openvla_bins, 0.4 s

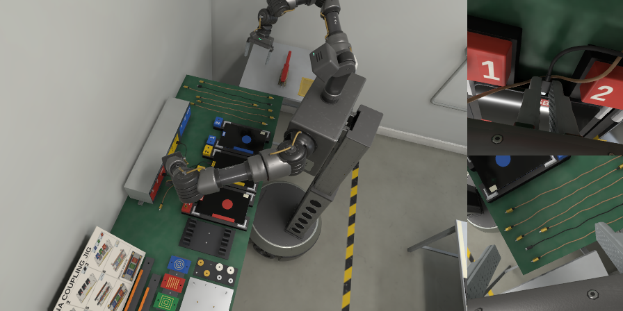R 117 -501 1599, -21 73 65, -87 -45 22, 110. L -188 195 1542, 28 56 78, 26 -82 50, 11. Base. Camera 1475, 5 -51 -86

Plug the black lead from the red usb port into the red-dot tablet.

128 128 128 128 128 128 255 123 126 128 128 128 128 0 128 128 128
